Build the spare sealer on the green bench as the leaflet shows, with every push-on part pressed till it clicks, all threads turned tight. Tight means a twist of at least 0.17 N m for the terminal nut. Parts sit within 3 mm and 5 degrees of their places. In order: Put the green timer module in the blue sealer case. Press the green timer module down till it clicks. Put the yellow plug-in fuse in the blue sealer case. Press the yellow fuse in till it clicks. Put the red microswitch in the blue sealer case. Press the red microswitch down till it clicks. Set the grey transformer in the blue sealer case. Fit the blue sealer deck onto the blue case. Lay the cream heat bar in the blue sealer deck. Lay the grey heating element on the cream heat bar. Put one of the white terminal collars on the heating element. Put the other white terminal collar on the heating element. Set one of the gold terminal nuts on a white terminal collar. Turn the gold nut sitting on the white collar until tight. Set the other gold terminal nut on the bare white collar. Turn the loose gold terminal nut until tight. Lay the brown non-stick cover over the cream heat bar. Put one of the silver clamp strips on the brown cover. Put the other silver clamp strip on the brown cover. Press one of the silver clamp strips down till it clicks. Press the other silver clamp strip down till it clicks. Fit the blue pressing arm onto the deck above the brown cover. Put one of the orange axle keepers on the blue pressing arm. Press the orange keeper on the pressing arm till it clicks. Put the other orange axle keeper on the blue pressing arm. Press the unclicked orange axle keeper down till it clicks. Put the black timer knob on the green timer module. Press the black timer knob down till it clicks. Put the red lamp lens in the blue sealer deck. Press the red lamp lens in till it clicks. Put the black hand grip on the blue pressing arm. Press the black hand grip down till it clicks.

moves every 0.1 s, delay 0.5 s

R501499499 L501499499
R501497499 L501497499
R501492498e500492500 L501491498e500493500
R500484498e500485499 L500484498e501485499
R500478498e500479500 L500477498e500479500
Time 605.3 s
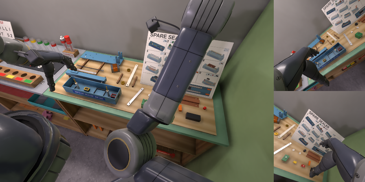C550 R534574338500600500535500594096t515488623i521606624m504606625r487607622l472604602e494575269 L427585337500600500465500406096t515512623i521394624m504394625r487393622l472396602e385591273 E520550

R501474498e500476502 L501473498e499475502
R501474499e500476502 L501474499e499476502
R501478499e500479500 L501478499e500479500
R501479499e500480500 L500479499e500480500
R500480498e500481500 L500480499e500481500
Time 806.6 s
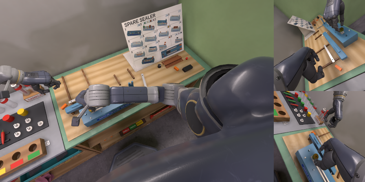C560 R440642307500600500414500551014t515526624i516568625m507543568r490542559l478540554e535617312 L391637329500600500413500450008t517470606i518437607m507457574r490460566l479461559e380581244 E470560

Rt500506500
Rt500505500r500500501
Rt500504500
Rt500502499i500498499
Rt500506498i501494498m500500499r500500499l500500499
Rt500502500i500499500m500501500r500499500l501500500
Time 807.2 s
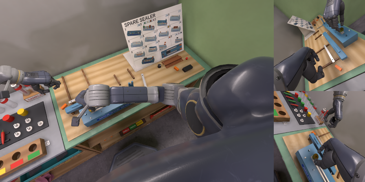C560 R440641307500600500414500551009t515529625i516563626m506543574r490540565l479539559e535617312 L391637329500600500413500450008t517470606i518437607m507457574r490460566l479461559e380581244 E470560

Rt501506499i501496499m500500499r500500499l500500499
Rt501509498i501493498m500500497r500500497l501500497
Rt500499501i500503501m500500501r500500501l500500501
Rm500500501r500500501
Rl500500502
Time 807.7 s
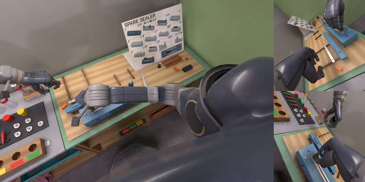C560 R440642307500600500414500551000t515534624i516556624m506543574r490540566l479539559e535617312 L391637329500600500413500450008t517470606i518437607m507457574r490460566l479461559e380581244 E470560

hold
R501500499500492500500
R501500499500479499500
R501500500500466499500e514483521
R501499500500456500500
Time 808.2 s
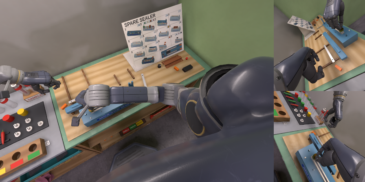C560 R440642307500600500414500551000t515538624i516556625m506544574r490540566l479539559e535617312 L391637329500600500413500450008t517470606i518437607m507457574r490460566l479461559e380581244 E470560

R502500500499450500500
R502500500499448500500
R501498500499448501500
R500498499499446501500
R500498499499445501500
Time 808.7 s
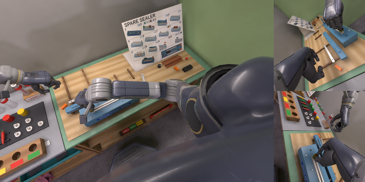C560 R440642307501600501403501523000t515536625i516558625m506544574r490540566l479539559e539614317 L391637329500600500413500450008t517470606i518437607m507457574r490460566l479461559e380581244 E470560

R500499499499445500500
R501499498500445500500
R501499498500445501500e447475498
R501499499500445501500
R501499500500445500500
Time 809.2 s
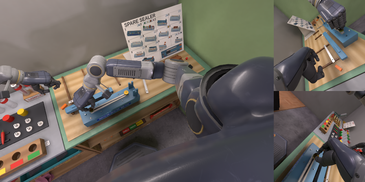C560 R440642307501600501426501433000t515536625i516558625m506544574r490540566l479539559e534599329 L391637329500600500413500450008t517470606i518437607m507457574r490460566l479461559e380581244 E470560

R502500500500445500500e452477482
R502500500500445500500
R501500500501449500500
R501501500501458500500e477486486
R502501500500470500500e485484493
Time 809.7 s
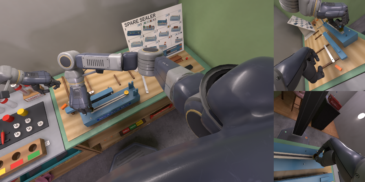C560 R441641307499600500521500402000t515536625i516558625m506544574r490540566l479539559e507587330 L391637329500600500413500450008t517470606i518437607m507457574r490460566l479461559e380581244 E470560

R502501500500485500500
R502500500500496500500
hold
R502500499500500500500
R501501499
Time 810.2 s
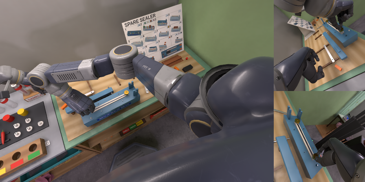C560 R441642307500600500592500460000t515536625i516558625m506544574r490540566l479539559e488578321 L391637329500600500413500450008t517470606i518437607m507457574r490460566l479461559e380581244 E470560

R501504499
R502505499500506500500
R502503499500519500500
R502503500500533501500i499501500e513508509
R502504500500546501500t500500499
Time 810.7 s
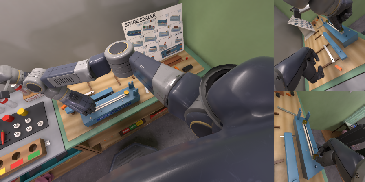C560 R441642307500600500596500473000t515536625i516558625m506544574r490540566l479539559e486575320 L391637329500600500413500450008t517470606i518437607m507457574r490460566l479461559e380581244 E470560

R502504500500554500500e534517519
R501504500500557500500e542518521
R501504500500557500500t501500500i499502501e550521519
R501504501500558501500t501502500i500499500e555522516
R501504501500558501500t501507498i501495498m500500498r500500498l500500499e558522511
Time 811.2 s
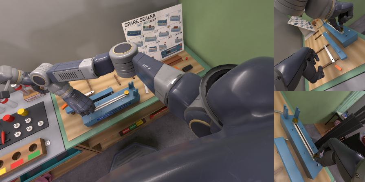C560 R441643307500600500581500442000t515536625i516558625m506544574r490540566l479539559e489578322 L391637329500600500413500450008t517470606i518437607m507457574r490460566l479461559e380581244 E470560

R502504501500558500500t502511496i502490496m500500497r500500497l501500497e557522504
R502504501500556500500t501510497m500500497e552519499
R502504501500552500500t502511496m500500497r500500497l501501497e544514496
R502504501500549500500i502489496m500500497r500500497l501501497
R502504501500547500500m500500497
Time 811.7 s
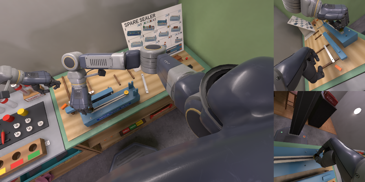C560 R440643307500600500489500401000t515536624i516557625m506544574r490540566l479539559e512587333 L391637329500600500413500450008t517470606i518437607m507457574r490460566l479461559e380581244 E470560

R503504501500545499500m500500497r500500497l500500498
R503504500500545499500
R502504500501547499500m500500497r500501497l500500498
R502504499500550499500
R502504499500554499500
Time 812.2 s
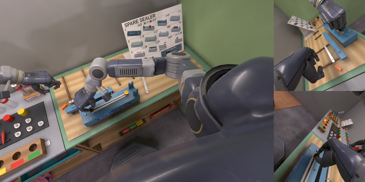C560 R440644307500600500411500454000t515537624i517558625m506544569r490540561l479540555e537595333 L391638329500600500413500450008t517470606i518437607m507457574r490460566l479461559e380581244 E470560

R502504499500556499500m500500497r500501499l500501499e463526472
R502504499500557499500e455516477
R503504499500556499500e451508479
R503503499500549499500m500501499r499501499l500501499e457503481
R503503498500538499500
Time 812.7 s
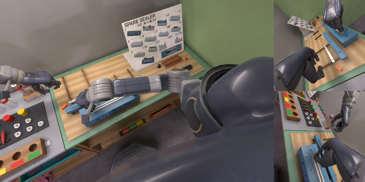C560 R440644307500600500408500539000t515537623i517558625m506544565r490541558l479540552e539608323 L391638329500600500413500450008t517470606i518437607m507457574r490460566l479461559e380581244 E470560

R503503498500521500500
R503503498500507500500
hold
hold
R502499499
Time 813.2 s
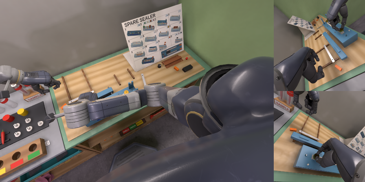C560 R440643308500600500480500598000t515537623i517558625m506545563r490542557l478541551e517615311 L391637329500600500413500450008t517470606i518437607m507457574r490460566l479461559e380581244 E470560

R501495500499498499500
R501494500499486500500
R501495500500471500500t501506498i500494498r500501500e524499514
R502498500500457500500i500495498e538498518
R501499500500448500500t500506498i500494498
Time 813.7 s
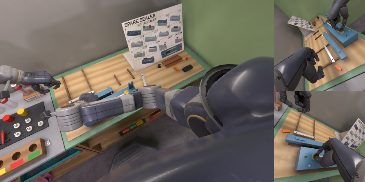C560 R441643307500600501492499600000t515537623i517558625m506545562r490542556l478542551e512615308 L391637329500600500413500450008t517470606i518437607m507457574r490460566l479461559e380581244 E470560

R501500499499443500500e549490521
R501500499499443501500t501506498
R501499499499446501500t500494502i499506502m500498512r500497510l501497509e532474527
R501499499499448501500
R501499500499451501500
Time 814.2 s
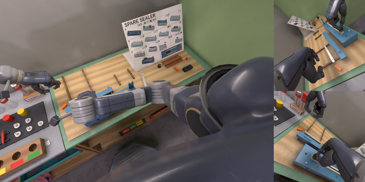C560 R440642308501600500444500583000t516541622i517552623m506545562r490543556l478542551e522615313 L391637329500600500413500450008t517470606i518437607m507457574r490460566l479461559e380581244 E470560

R500498501499453501500t500497501m500500502r500500502l500500502
R500498501500454501500m500501501
R500498500500453501500
R500499499499452500500
R500499499499448500500
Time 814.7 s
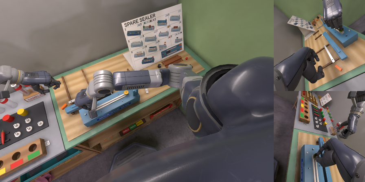C560 R441642307501600500400501495000t515537624i516557625m506543573r490540565l479539559e540604326 L391637329500600500413500450008t517470606i518437607m507457574r490460566l479461559e380581244 E470560

R501499499500444500500
R501499499500443501500e444479496
R500499499500443501500
R501500499500442500500
R502500499500442500500e447479480
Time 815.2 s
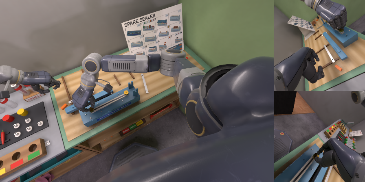C560 R440642307501600500441501419001t515535624i516558625m506544575r490540566l479539559e532593333 L391637329500600500413500450008t517470606i518437607m507457574r490460566l479461559e380581244 E470560

R502499500501442500500
R501499500501443500500
R501501500500450500500e474487482
R502502500500460500500
R502504500501476500500
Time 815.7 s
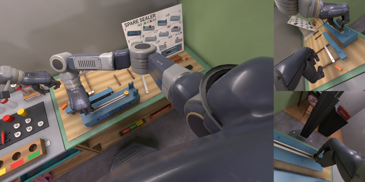C560 R441642307500600499544500410001t515535624i516558625m506544575r490540566l479539559e503583330 L391638329500600500413500450008t517470606i518437607m507457574r490460566l479461559e380581244 E470560

R502507500
R502506500500511500500
R502503500500527500500
R501503500500541501500e515509511
R501503499500552501500
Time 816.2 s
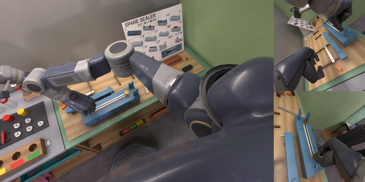C560 R441642307500600500598500479001t515535624i516558625m506544575r490540566l479539559e486575321 L391637329500600500413500450008t517470606i518437607m507457574r490460566l479461559e380581244 E470560

R501503499500558501500e537517521
R501504500500559501500
R501504500500560500500i499502501e552522519
R501504501500560500500e557522515
R500504501500559501500e559523509
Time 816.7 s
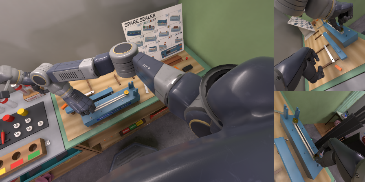C560 R441643307500600501581500441000t514535624i516558625m506544575r490540566l479539559e489577322 L391637329500600500413500450008t517470606i518437607m507457574r490460566l479461559e380581244 E470560

R500504501500559501500t501500501e558522503
R501504502500557501500e551519498
R501504502500552500500e542515495
R501504502500549500500e533513493
R501504502500541501500i500502501e522511493
